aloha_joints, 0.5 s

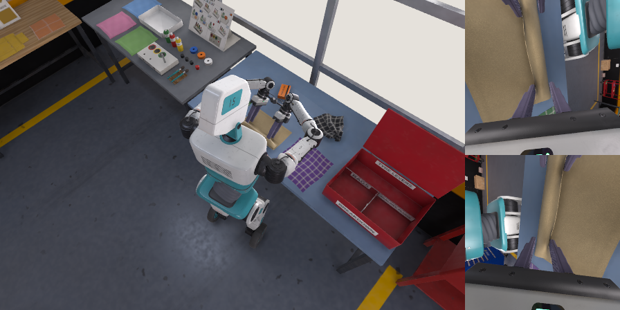R joints 74 15 -86 64 -67 102 -26, 386 -51 41, -64 15 -75, 73 -17 -66, 38. L joints 86 6 -110 47 119 -109 -63, 429 123 42, -63 15 -76, -74 18 65, 38. Torso joints 351. Base. Camera -461 -442 1489, 37 32 -87, 53 -84 -8
[1.496, 0.106, -1.911, 0.819, 2.074, -1.901, -1.106, 0.30, 1.298, 0.265, -1.502, 1.122, -1.164, 1.786, -0.446, 0.29, 0.351, 0.000, 0.000, 0.000]

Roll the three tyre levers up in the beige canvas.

[1.577, 0.142, -1.915, 0.911, 2.023, -1.741, -1.079, 0.30, 1.378, 0.293, -1.518, 1.200, -1.288, 1.707, -0.420, 0.29, 0.352, 0.000, 0.000, 0.000]
